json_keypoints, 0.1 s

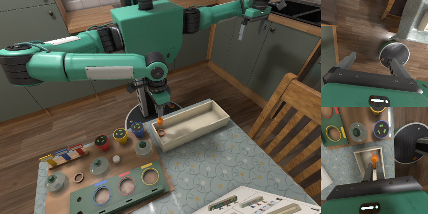R 494 -146 160, 0 -1 -100, -100 1 0, 11. L 338 443 285, 0 1 -100, 0 -100 -1, 110. Camera 913 -303 635, -66 26 -71, 42 91 -6
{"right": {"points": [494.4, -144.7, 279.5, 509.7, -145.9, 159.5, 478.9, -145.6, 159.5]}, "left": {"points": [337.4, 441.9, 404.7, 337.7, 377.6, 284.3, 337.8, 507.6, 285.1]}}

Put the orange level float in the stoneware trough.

{"right": {"points": [494.8, -141.8, 267.8, 508.8, -142.3, 147.8, 480.8, -142.0, 147.8]}, "left": {"points": [337.4, 441.3, 404.9, 337.7, 377.1, 284.4, 337.8, 507.1, 285.3]}}
